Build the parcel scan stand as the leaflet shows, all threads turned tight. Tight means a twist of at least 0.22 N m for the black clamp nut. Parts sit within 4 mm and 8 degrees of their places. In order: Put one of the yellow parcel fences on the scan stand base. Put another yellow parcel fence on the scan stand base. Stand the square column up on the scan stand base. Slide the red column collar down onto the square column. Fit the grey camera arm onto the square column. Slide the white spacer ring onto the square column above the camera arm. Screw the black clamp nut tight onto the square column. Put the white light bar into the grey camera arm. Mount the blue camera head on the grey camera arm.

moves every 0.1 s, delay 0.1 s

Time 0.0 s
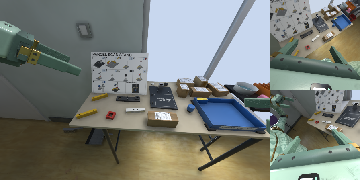C537 R558535279425545547563532570110e631569225 L455526315556567549567498426110e377543283 E510538

hold
E509508
E528526
E547543
E551547
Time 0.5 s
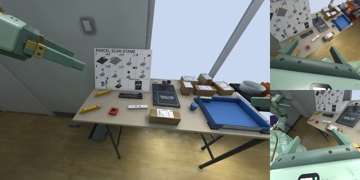C540 R561534276427545552567532567110e631568219 L460525318559567545563498422110e380542290 E513541

E537534
hold
hold
hold
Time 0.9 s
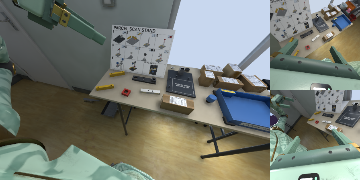C548 R567531268436545562577532556110e627565201 L474522325565567536550498413110e391539310 E522549

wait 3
R500499499 L500499499
R500495499e500492494 L499494499e496492496
R499488498e500482488 L499487498e493484491
R499480497501500500500e499472484 L499480497e492476488
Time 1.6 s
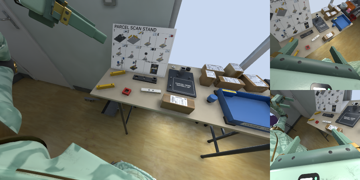C549 R568531268436545562577532555110e627565200 L474522325565567536550498413110e391539310 E522549

R499476497e500467484 L499475497501500500500e494473490
R500473499e501464487 L500472499e497472493
R500475500e500467489 L500475500e498475494
R500476500e499469490 L500476500e498476494
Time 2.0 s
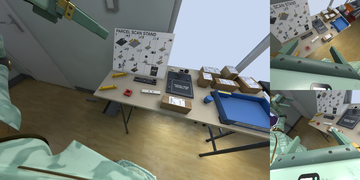C549 R569529271436545563577531556110e629560198 L475520328565567536550499413110e390536310 E522549

R500479500e498473491 L499479499e497479493
R500478500e499472491 L500478499e498478494
R500479500e499473492 L500479500e498479494
R500481500e498475492 L500481500e498480494
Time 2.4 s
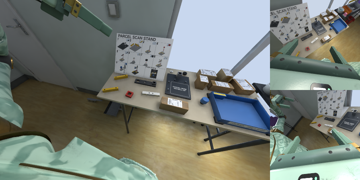C549 R570529275436545562577532556110e630555197 L477520331565567536550499413110e391534311 E522549

R500480500e498473492 L500479500e498478494
R500479500e498472492 L500479500e498478494
R500478500e499471492 L500478500e498477495
R500480500e499472493 L501480501e499479495
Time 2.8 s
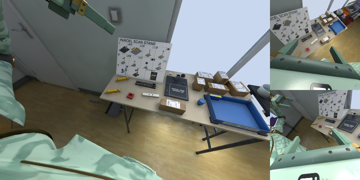C549 R572530279436545562577532556110e631554198 L478520336565567536550499413110e392535313 E522549

R500481500e499474493 L500481500e499480496
R500483500e499476494 L500483500e499482496
R501486501e499478493 L500486501e498484495
R501492501e498482492 L501492501499500500500e496488494
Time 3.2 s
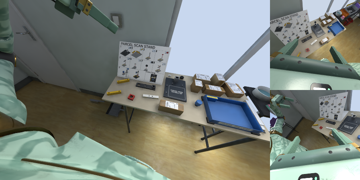C549 R573530282436545562577532556110e632551197 L480520339565567536550499413110e393534314 E522549

R500498501499500500500
L500500500
hold
hold
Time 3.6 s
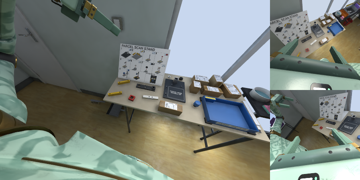C549 R574532284436545562577532556110e632551197 L480523340565567536550498413110e392535314 E522549

hold
B501500500
R500499499 B503498499
B506496498
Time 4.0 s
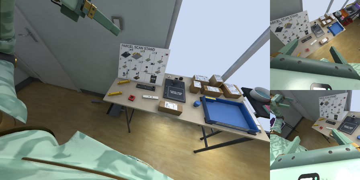C549 R574532284436545562577532556110e632550197 L480523340565567536550498413110e392535314 E522549

B510494497
B513493497
B516492496
B518490495
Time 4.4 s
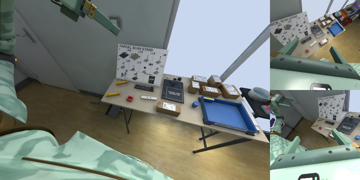C549 R574532284436545562577532556110e632550197 L480523340565567536550498413110e392535314 E522549

B521488494
B524486494
B526485493
B527485492
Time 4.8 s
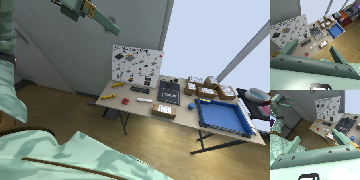C549 R574532284436546562577532556110e634550197 L480523340565567536550498413110e394535315 E522549

B530484491
B531483492
B532481492
B533481491
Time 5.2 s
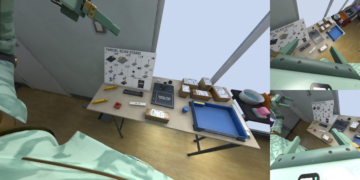C549 R574532284436546562577532556110e632550197 L480523340565567536550498413110e393535314 E522549

B534481490
B534481490
B534481491
B534481491
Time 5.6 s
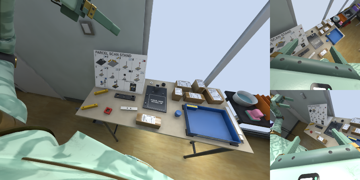C549 R574532284436545562577532556110e634550197 L480523340565567536550498413110e394535315 E522549

B533481491
B531482492
B530483492
B529484492
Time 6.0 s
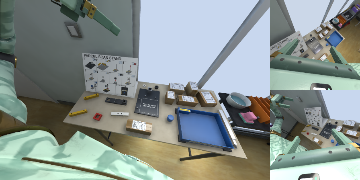C549 R574532284436545562577532556110e632550196 L480523340565567536550498413110e392535313 E522549

B527485492
B525486493
B522488494
B520489495
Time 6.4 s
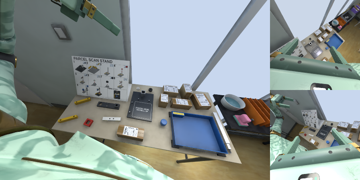C549 R574532284436545562577532556110e633550197 L480523340565567536550498413110e393535315 E522549

B517490495
B514492496
B511494497
B508496498
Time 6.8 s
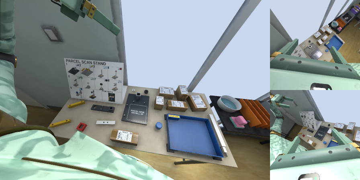C549 R574532284436546562577532556110e633550197 L480523340565567536550498413110e393535314 E522549

B504498499
hold
hold
hold
